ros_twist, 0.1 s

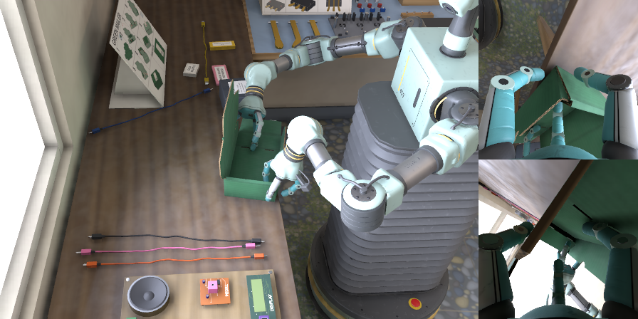R 558 -56 853, 21 85 -49, -98 19 -10, 80, tips 0 -49 147, 41 24 147, -41 24 147. L 490 143 836, 26 -3 -96, 52 84 12, 56, tips 0 35 145, 27 -16 145, -36 -22 145. Base. Camera 692 1113 1892, -7 -72 -69, -100 7 3

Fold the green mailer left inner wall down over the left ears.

right_twist: {linear: {x: 0.000, y: 0.000, z: 0.000}, angular: {x: 0.00, y: 0.00, z: 0.00}}
right_gripper: {position: 0.104}
right_thumb: {thumb_x: 0.000, thumb_y: 0.000, thumb_z: 0.000}
right_index: {index_x: 0.004, index_y: -0.006, index_z: -0.010}
right_middle: {middle_x: 0.000, middle_y: 0.000, middle_z: 0.000}
left_twist: {linear: {x: 0.000, y: 0.000, z: 0.000}, angular: {x: 0.00, y: 0.00, z: 0.00}}
left_gripper: {position: 0.067}
left_thumb: {thumb_x: 0.000, thumb_y: 0.011, thumb_z: 0.008}
left_index: {index_x: 0.000, index_y: 0.000, index_z: 0.000}
left_middle: {middle_x: -0.016, middle_y: 0.003, middle_z: -0.002}
cmd_vel: {linear: {x: 0.000, y: 0.000}, angular: {z: 0.00}}
